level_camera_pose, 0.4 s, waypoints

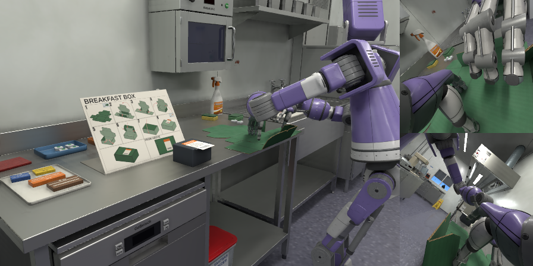R 413 366 1567, -44 76 -47, -49 -64 -59, 92, tips 15 -6 125, 21 101 126, 4 101 125, -12 101 122. L 301 427 1585, 0 100 1, 7 1 -100, 78, tips 15 0 124, 21 -93 125, 4 -94 125, -12 -94 122. Base. Camera 1344, 0 26 97, 100 -1 0
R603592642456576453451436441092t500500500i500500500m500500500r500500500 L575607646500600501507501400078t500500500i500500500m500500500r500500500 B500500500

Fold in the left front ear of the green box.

R609590656445576465446436446091t500500501i500499500m500499500r500497500 L575603643498600503505503400076t497498501i500497500m500499501r500497500
